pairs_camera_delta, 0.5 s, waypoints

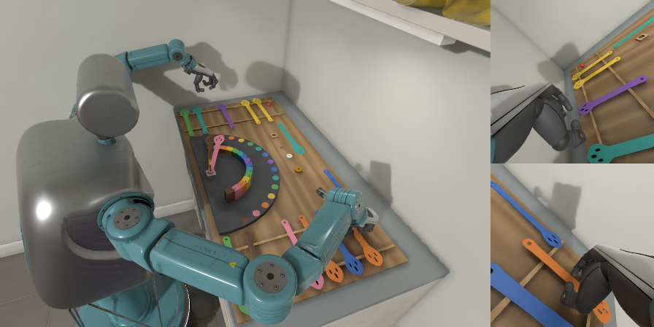R 326 206 817, -1 74 67, 95 -21 25, 6, tips 18 31 107, 18 60 108, 6 43 71. L -175 -328 1254, -1 74 67, -83 37 -42, 13, tips 18 -27 106, 17 -67 107, 6 -44 74. Base. Camera 719, 1 -74 -67

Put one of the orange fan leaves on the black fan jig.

R: position x=-39 y=-61 z=-12 rotation rx=+0.2 ry=-9.9 rz=-9.0 grip=-2 thumb thumb_x=+0 thumb_y=+1 thumb_z=-1 index index_x=+0 index_y=-2 index_z=-1 middle middle_x=+0 middle_y=+0 middle_z=+1 | L: position x=+0 y=+0 z=+0 thumb thumb_x=-1 thumb_y=+1 thumb_z=+0 index index_x=+0 index_y=+0 index_z=+1 middle middle_x=+0 middle_y=+0 middle_z=-1 | base forward=+0 left=+0 turn_left=+0.0
